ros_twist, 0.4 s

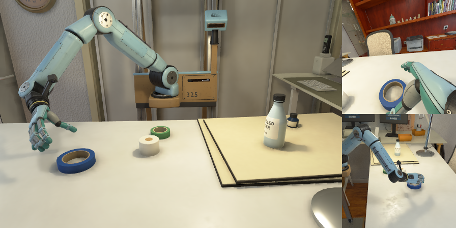R 812 -349 86, 19 75 -64, 98 -11 16, 96, tips 15 -24 116, 21 118 117, 4 119 118, -13 119 114, -28 115 94. Camera 1497 8 401, -94 -3 -34, -2 100 -3

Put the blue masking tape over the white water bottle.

twist: {linear: {x: 0.011, y: -0.003, z: -0.010}, angular: {x: 0.07, y: 0.00, z: 0.00}}
gripper: {position: 0.096}
thumb: {thumb_x: 0.000, thumb_y: 0.000, thumb_z: 0.000}
index: {index_x: 0.000, index_y: 0.000, index_z: 0.000}
middle: {middle_x: 0.000, middle_y: 0.000, middle_z: 0.000}
ring: {ring_x: 0.000, ring_y: 0.000, ring_z: 0.000}
little: {little_x: 0.000, little_y: 0.000, little_z: 0.000}
